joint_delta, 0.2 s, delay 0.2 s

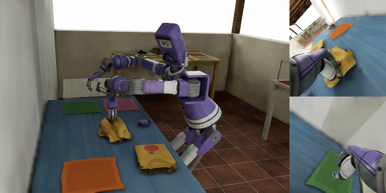R joints 130 70 -96 97 -105 60 -149, 584 -362 968, 0 0 -100, 100 -1 0, 24, tips 15 28 124, 21 66 126, 4 66 125, -13 67 122. L joints 121 -11 -104 62 84 -112 159, 510 -51 870, 0 0 -100, -4 -100 0, 0, tips 16 -44 121, 20 -59 125, 3 -58 125, -13 -52 122. Torso joints 370. Base. Camera 746 1501 1560, -27 -91 -32, -96 27 5

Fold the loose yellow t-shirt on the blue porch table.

R499500500500500500500500t500500500i500500499m500500500r500500500 L431443536404414491469500t502481491i499517493m501508496r500499500
